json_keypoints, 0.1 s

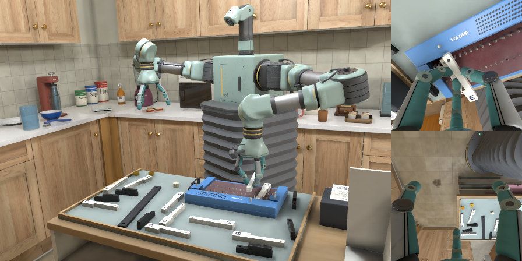R 375 -252 277, 0 0 -100, 0 100 0, 142, tips 0 -82 147, 71 41 147, -71 41 147. L 331 371 85, -2 -1 -100, 59 -80 0, 18, tips 0 17 146, 14 -8 146, -14 -8 146. Base. Camera 1037 1127 505, -53 -81 -23, -83 56 -4
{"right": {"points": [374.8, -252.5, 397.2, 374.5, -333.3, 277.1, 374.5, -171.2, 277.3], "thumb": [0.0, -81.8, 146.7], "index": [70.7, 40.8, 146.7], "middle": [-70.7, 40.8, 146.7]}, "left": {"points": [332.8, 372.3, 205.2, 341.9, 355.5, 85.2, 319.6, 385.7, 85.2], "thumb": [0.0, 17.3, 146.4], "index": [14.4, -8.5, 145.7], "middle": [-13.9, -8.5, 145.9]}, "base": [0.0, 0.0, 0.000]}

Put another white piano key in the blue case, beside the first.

{"right": {"points": [375.0, -252.9, 396.7, 374.6, -333.6, 276.5, 374.6, -171.5, 276.9]}, "left": {"points": [320.3, 365.2, 192.5, 323.6, 352.6, 72.6, 312.0, 372.2, 72.4], "thumb": [0.0, 12.6, 144.5], "index": [12.5, -5.6, 144.7], "middle": [-12.0, -5.4, 144.7]}, "base": [0.1, -0.1, 0.000]}
